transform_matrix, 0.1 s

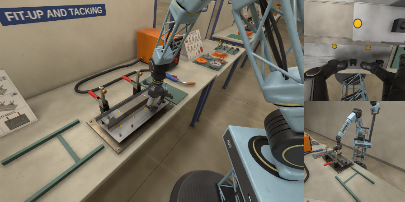R 479 -353 860, -3 -2 -100, -57 -82 3, 32, tips 0 -29 158, 30 124 157, 0 26 160, -30 124 157. Base. Camera 472 284 1433, 4 -77 -64, -99 -10 5
matrix: 0.822 -0.568 -0.026 0.479 -0.569 -0.822 -0.023 -0.353 -0.008 0.033 -0.999 0.860; gripper: 0.032; thumb: 0.000 -0.029 0.158; index: 0.030 0.124 0.157; middle: 0.000 0.026 0.160; ring: -0.030 0.124 0.157
base: 0.000 0.000 0.000

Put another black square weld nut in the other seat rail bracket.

matrix: 0.823 -0.568 -0.026 0.479 -0.569 -0.822 -0.023 -0.353 -0.008 0.034 -0.999 0.872; index: 0.030 0.125 0.157
